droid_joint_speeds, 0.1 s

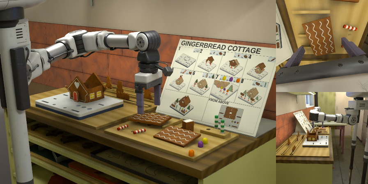R joints -10 96 82 114 81 95 -18, 540 -327 925, 0 0 -100, -100 -5 0, 107. Torso joints 588. Base. Camera -681 -1102 1360, 80 54 -26, 55 -83 -2

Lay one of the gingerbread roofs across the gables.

[0.00, 0.00, 0.00, 0.00, 0.00, 0.00, 0.00, 0.11, 0.000, 0.000, 0.000, 0.00]
